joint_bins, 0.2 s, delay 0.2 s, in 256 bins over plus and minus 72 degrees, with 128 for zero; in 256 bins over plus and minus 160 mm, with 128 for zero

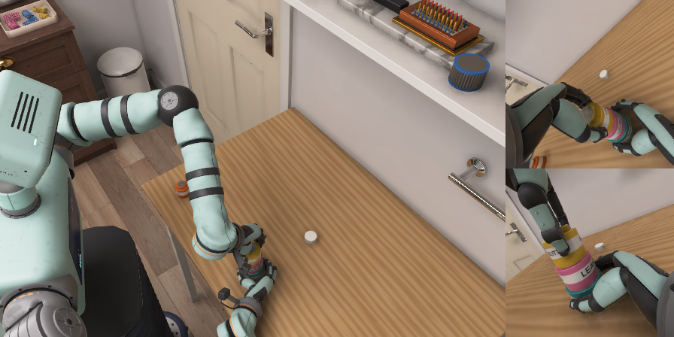R joints 38 51 -60 106 15 -5 115, 461 -43 20, -9 93 -37, 100 9 0, 52, tips 14 8 105, 19 72 105, 4 73 106. L joints 115 15 -102 93 -135 105 -74, 463 -44 100, 0 0 -100, -79 -61 0, 39, tips 13 -12 104, 18 -64 105, 3 -64 105. Torso joints 217. Base. Camera 353 -604 1062, 14 64 -76, 96 -27 -4

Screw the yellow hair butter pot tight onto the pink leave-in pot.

128 128 128 128 128 128 128 118 128 128 128 128 128 128 128 128 128 124 140 128 139 119 104 110 78 128 128 128 128 128 128 128 128 128 128 128 128 128
